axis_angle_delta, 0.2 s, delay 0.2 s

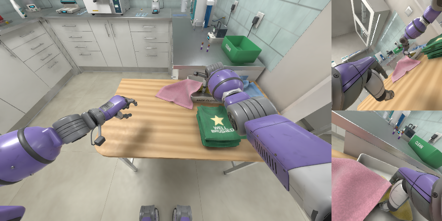R 729 -257 821, 0 0 -100, 91 -40 0, 25, tips 15 19 125, 15 75 125, 6 43 73, -10 40 65. L 477 152 917, 47 -33 -82, -67 47 -58, 24, tips 15 -19 124, 15 -74 126, 6 -44 74, -10 -40 66. Base. Head 0 52. Camera 161 0 1309, 62 0 -78, 0 -100 0

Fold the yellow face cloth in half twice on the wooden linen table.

right position: 0.0 0.0 -0.1; rotation: -0.04 1.00 -0.01 0.5; gripper: 0.7; thumb: 0.1 1.4 -0.2; index: 0.1 -1.3 -0.2; middle: 0.0 0.0 -0.2; ring: 0.0 0.0 -0.1
left position: 0.0 0.0 0.0; gripper: 2.4; thumb: 0.1 -0.1 0.0; index: 0.0 0.1 0.0; middle: 0.0 0.0 0.0; ring: 0.0 0.0 0.0
base: 0.0 0.0 0.0
